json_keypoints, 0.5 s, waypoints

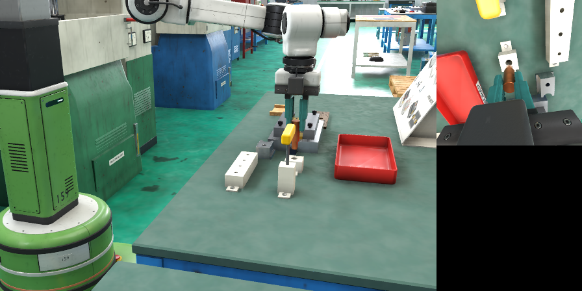R 777 -200 109, 0 0 -100, -100 -2 0, 19. Base. Camera 911 -1238 398, -28 91 -31, 96 29 -1
{"arm": {"points": [776.9, -200.0, 229.5, 796.1, -199.7, 109.4, 757.2, -200.6, 109.5]}, "base": [0.0, 0.0, 0.000]}

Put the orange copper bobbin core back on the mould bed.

{"arm": {"points": [755.6, -2.7, 246.9, 765.3, -2.6, 126.8, 745.3, -3.1, 126.9]}, "base": [0.1, 0.0, 0.000]}
